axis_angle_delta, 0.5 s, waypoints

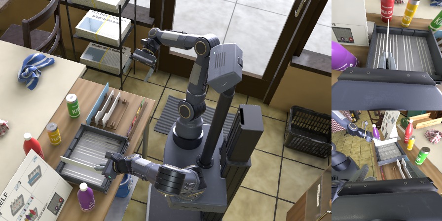R 353 -295 1104, 39 80 -46, 89 -45 -3, 110. L 478 132 929, 77 -20 -61, -26 -97 0, 3. Base. Camera 247 911 2383, -3 -62 -79, -100 -5 8

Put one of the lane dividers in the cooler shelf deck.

right position: 0.0 0.0 0.0; rotation: -0.29 -0.95 0.04 0.1
left position: 0.3 -0.1 -2.4; rotation: -0.69 -0.72 0.04 0.1; gripper: 0.0
